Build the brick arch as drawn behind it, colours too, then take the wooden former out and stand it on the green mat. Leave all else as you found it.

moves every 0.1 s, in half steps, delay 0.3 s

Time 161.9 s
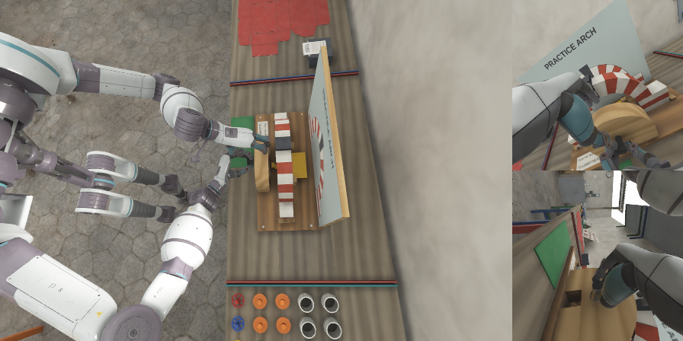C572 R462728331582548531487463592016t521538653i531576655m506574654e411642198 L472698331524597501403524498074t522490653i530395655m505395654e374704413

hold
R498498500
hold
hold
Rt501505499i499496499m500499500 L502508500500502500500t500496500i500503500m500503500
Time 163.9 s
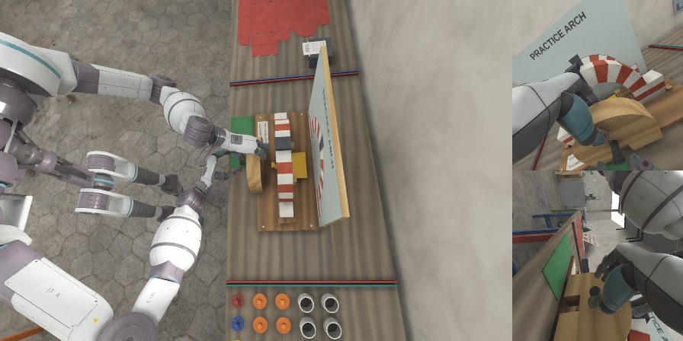C572 R449726330581549532486463592047t521524653i530592655m506592654e407644193 L473711331523597500403523500053t522486653i530414655m506413655e367707414

hold
Lt504458490i499527492m501514496
hold
R499498490500504504500 L500496502
R501494476501512510500 L500492504
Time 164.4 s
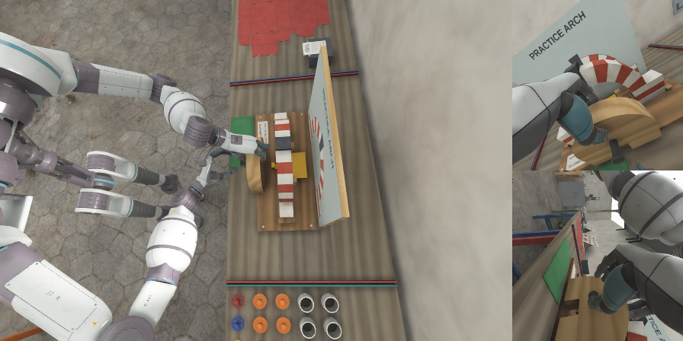C572 R447726331581549532486463592047t521524653i530592655m506592654e406645192 L473712331523597500403523500049t521483653i530414654m506413654e368707415

R501486458504522519500 L498486514
R501480438509532529500e476478461 L497480530
R502476426510540533500e473470457 L494480554
R505476422512544538500e471470457 L490480573500498500500
R515482435514546538500e479478472 L485484585
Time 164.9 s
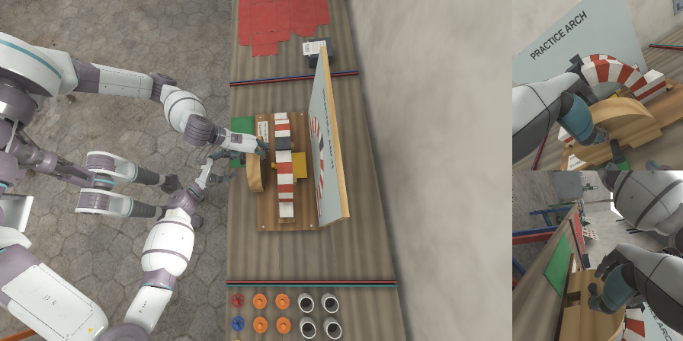C572 R447724324579556524500460592047t521524653i530592655m506592654e404644189 L473711332523597500403523501049t522484653i530415655m506414654e368707416

R529494459518548540500e497488494 L476492586500498502500
R543506489522548541500e520502522 L465496581
R559514517526550541500e537514546 L452496573500498502500
R567524534528550541500e544526559 L440500566500496502500
R570526538530548540500e540532561 L439500560
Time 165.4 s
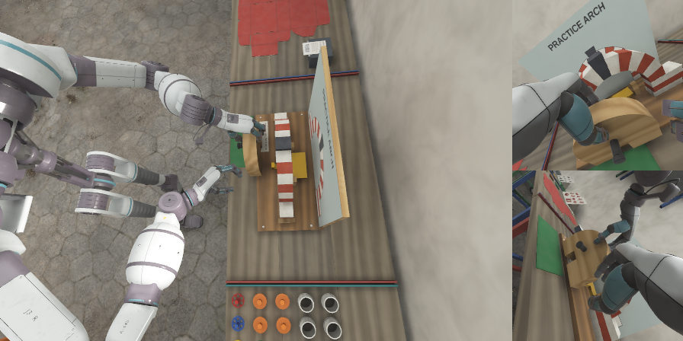C572 R451721308562578505548457577047t521524653i530592655m506592654e398638180 L469708351523597500403523499049t522484653i530415655m506414654e360702430

R568528538534548536500e530536556 L446504548502498502500
R568528538537546532500e524542553 L460510534
R566528539537542528500e519544548 L478512518
R562528541536536524500e513546546 L491512507
R558524543532530518500e511544545 L498506502t504456489
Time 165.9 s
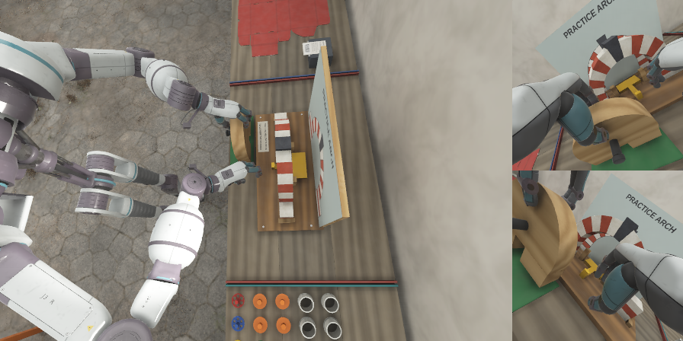C572 R466728315534594508586466537047t521524653i530592655m506592654e407644193 L455709367522598501403522498049t522484653i530415655m506414654e344697445

R555518544529526513500
R546520541523520511500
R536514536517516506500
R525508525512512503500
R513506513508506501500
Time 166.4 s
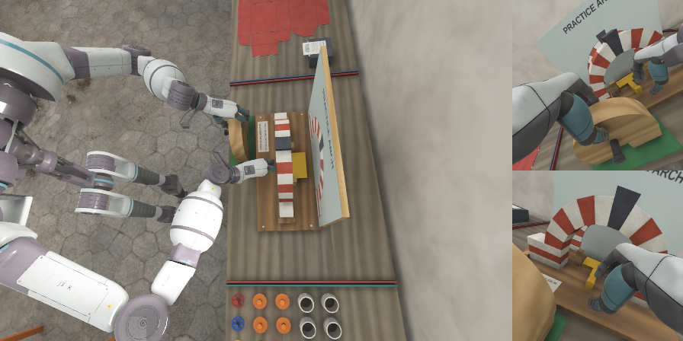C572 R481735326521594527597478503047t521524653i530592655m506592654e411654204 L454712368522598501402522498049t522484653i530415655m506414654e340697448

R506502505
L498494498
hold
hold
hold
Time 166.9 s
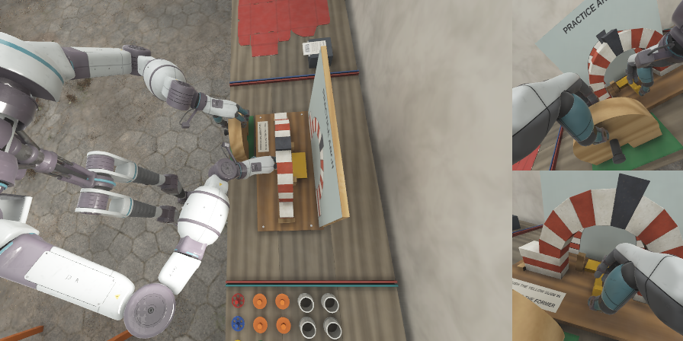C572 R485736331520592533598480494047t521524653i530592655m506592654e411659210 L454712368522598501402522498049t522484653i530415655m506414654e340697448

R500508500 L500498500500500502500
R500518500e501504506 L500502500500500504500
R498528500 L500508498502500504500
R496530500 L500508498
R482528500 L500506500502500502500
R468518498 L498502500
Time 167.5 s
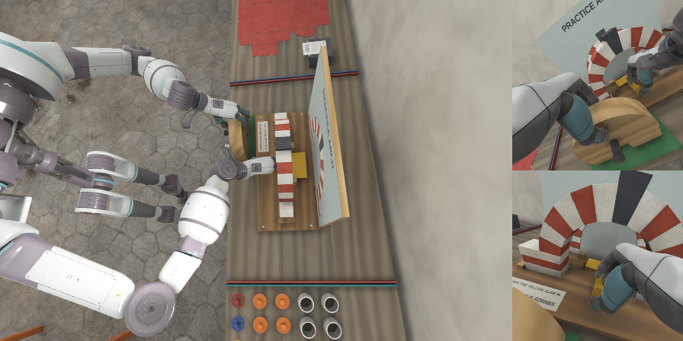C572 R485739331521592533598480495047t521524653i530592655m506592654e411660210 L454713368520598501402520497049t522484653i530415655m506414654e340697448

R454508499e487510489 L498498500
R444506498e487508487
R442504500i500498499m500498500e487510487
R448504498e487512487
R458504499e491510491
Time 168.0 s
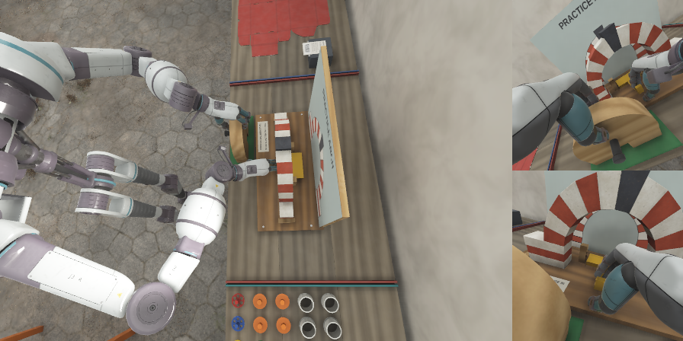C572 R479743331521592533598479495049t521524653i530593655m506593654e409663210 L454715368519598502402519498048t522484653i530415655m506414654e340697447

R468504500i500498500m500498500e493506493
R478504502
R486504500i500497500m500497500
R492504501m500497501
hold
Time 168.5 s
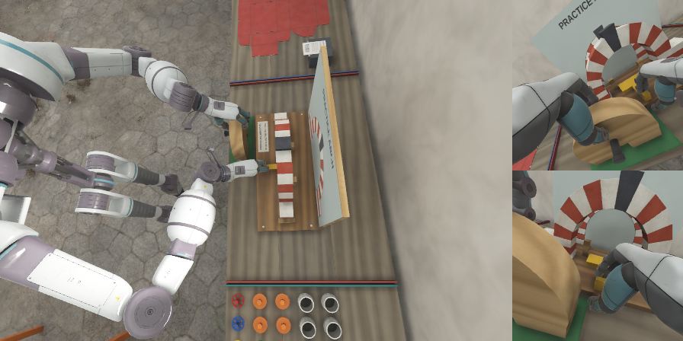C572 R468743331522592533598479494048t521524653i530592654m506593654e406666207 L454715368519598502402519498048t522484653i530415655m506414654e340697447

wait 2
L500496500
hold
Ri500499500m501499500
hold
R500502502t500497500i501503500m501503500 L500500500t502473496i500516496m500508498
R500496500t500494500i501507500m500508500 L500502500498500500500t500495500i500503500m500501500
R500484498t500491500i500512500m500512501 L500502500496500500500t500501500i500499500m500499500
R499466492t500489500i500511500m500513500
